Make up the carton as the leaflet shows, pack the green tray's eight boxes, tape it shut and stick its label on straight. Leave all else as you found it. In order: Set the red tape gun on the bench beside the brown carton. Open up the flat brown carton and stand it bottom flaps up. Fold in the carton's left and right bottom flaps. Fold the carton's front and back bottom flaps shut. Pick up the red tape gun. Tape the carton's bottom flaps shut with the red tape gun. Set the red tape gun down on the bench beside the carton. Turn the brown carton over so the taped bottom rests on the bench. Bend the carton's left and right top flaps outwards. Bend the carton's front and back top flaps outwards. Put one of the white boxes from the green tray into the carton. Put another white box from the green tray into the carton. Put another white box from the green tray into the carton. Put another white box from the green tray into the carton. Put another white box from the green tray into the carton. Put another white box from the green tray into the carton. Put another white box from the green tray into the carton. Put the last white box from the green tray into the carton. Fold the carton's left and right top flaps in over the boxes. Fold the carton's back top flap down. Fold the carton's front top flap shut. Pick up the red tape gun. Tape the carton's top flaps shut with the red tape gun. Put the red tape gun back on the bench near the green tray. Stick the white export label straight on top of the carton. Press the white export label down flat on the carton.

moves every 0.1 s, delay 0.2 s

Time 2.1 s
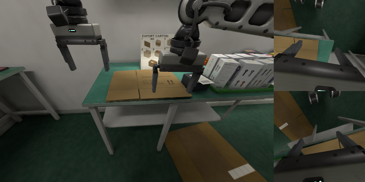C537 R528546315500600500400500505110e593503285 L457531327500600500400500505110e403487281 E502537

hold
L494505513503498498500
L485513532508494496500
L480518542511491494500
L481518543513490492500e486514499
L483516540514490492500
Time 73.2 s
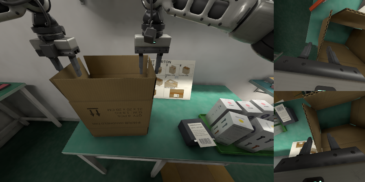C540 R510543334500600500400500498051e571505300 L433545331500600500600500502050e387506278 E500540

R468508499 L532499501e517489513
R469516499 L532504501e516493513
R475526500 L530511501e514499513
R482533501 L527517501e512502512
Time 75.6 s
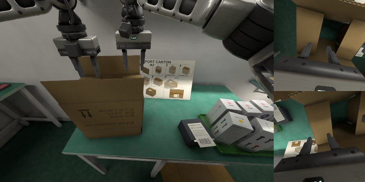C540 R495541337500600500400500498051e556504301 L453543329500600500600500502050e397502285 E500540

L500500500
hold
R500499499499501501460 L500499502501500500460
R496491493497506504460 L497492510502502500460
R490483486494512507471 L494484518504505499472
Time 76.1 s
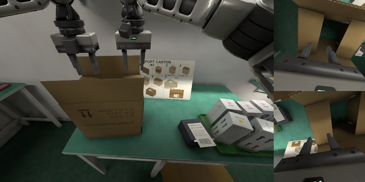C540 R495541337500600500400500498051e556504301 L453541329500600500600500502050e397501285 E500540

R487480482493515508500 L492481522506507499500
R485481480493516508500 L492482524507508499500
R483483479493516507500 L492484524507509499500
R482485478493516506500e500492496 L491486524507510499500
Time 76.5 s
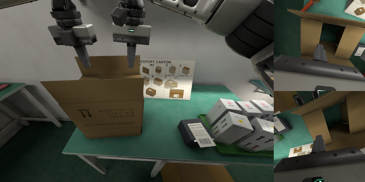C540 R492535331491599494401492514000e557502301 L450535336501600505600499495000e398500286 E500540

R480487477494516506500 L490488525507511498500
R478489476494517506500 L490490524508512497500
R477492475494517505500 L491492524508512497500
R476495475494517505500 L491495523508513497500e498501500
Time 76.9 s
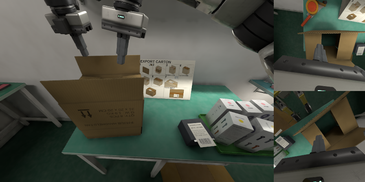C540 R484528322478597488409485539000e557499299 L447529347505599515598498480000e400499287 E500540

R475497475494517505500 L491498522508514497500
R475499476494517505500 L492499521508514497500
R474502477494517504500 L493501519508515496500
R474505478495518504500 L493503518507515496500
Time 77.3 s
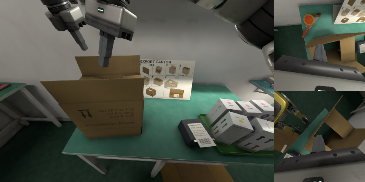C540 R473525311468594487424483563000e556497299 L443526357514596525592497460000e399501287 E500540

R474507479495518504500 L493506516506515496500
R476508480495517505500 L495507514506516496500
R476509482495517505500 L496508512506516495500
R477510485495518504500 L496509509506516495500
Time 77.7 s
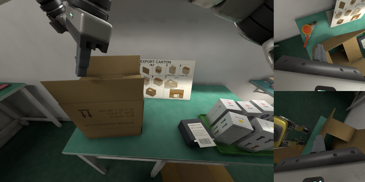C540 R461527301458590489445484582000e553495298 L440528365526592530580497440000e397505288 E500540

R478511488495518504500 L496510507505516496500
R479512489495518505500e492491494 L497511505504516496500
R481513493495518505500e492489493 L499511503504515495500
R483512496496517505500e491490493 L498511501504515495500
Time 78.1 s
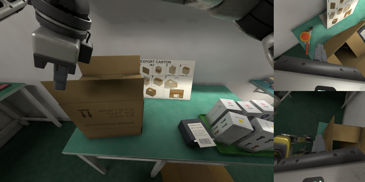C540 R451532294450587495470488595000e550493296 L438532369540587529562498422000e396511289 E500540

R485512498496517505500 L498511499503515496500
R486512501496518505500 L499512496502515496500
R488510504497518505500 L500510494503515496500
R490509506498518505500 L499510493503514496500
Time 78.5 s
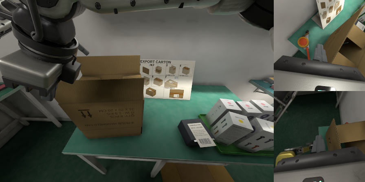C540 R443537292444583504497493600000e546488293 L437537370552582523542498409000e396516290 E500540

R493508508498516505500 L500509492502512496500
R496506510498514505500 L500507492501510497500
R498504508499510503500 L500505494500507499500
R498502504500505501500 L500502497500504499500
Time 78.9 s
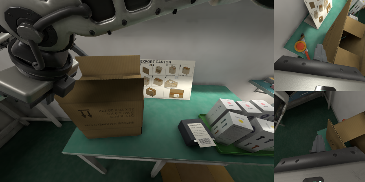C540 R438542294440578516524498597000e542483289 L437541367562578514522500402000e396520291 E500540

R499501502500502501500
L500501500
hold
hold
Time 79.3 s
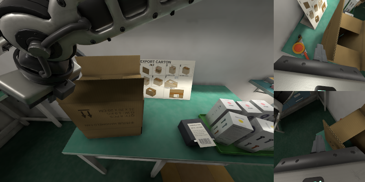C540 R437543297440577522534500594000e540481287 L437542365564576509515500401000e396521291 E500540

hold
hold
R499495514500501500500 L501496486
R498491528500502501500 L502493472
R498496533502504505500 L501499468
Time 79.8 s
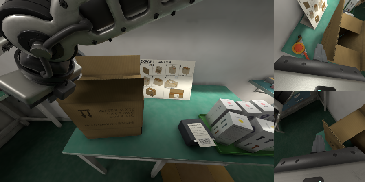C540 R437543297439577522534500594000e540481286 L437542364564577509515500401000e396521291 E500540

R498504533504507508500 L502508470
R499512534505509510500 L502517472
R499517533505511510500 L502525476
R500523526505510508500 L501530484
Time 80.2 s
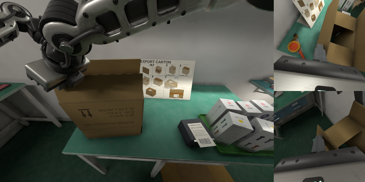C540 R436542311435570529540500591000e541484289 L437543352564576511515501401000e385523281 E500540

R501528519504509507500e494516511 L500531491e493507489
R504524517503506506540e506529523 L500526496
R509515520502503504540 L500516500
R512506524502501503540
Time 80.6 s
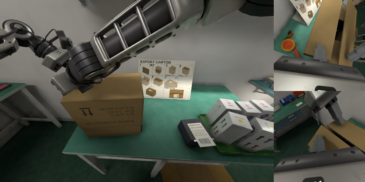C540 R436550321430558542552500586000e538485290 L438553345564576510515501401000e379527274 E500540

R512503524502500502539
R509506518501499501500
R504510508
R502514503
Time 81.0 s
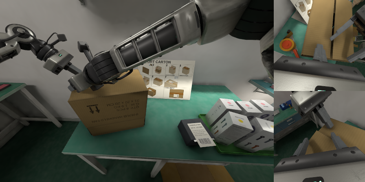C540 R441552330428553545552499585076e545493296 L438554345564576510515500401000e378528273 E500540

R499517500e498512506
R499516499e497509504
Re497505502
R501511499499500498500
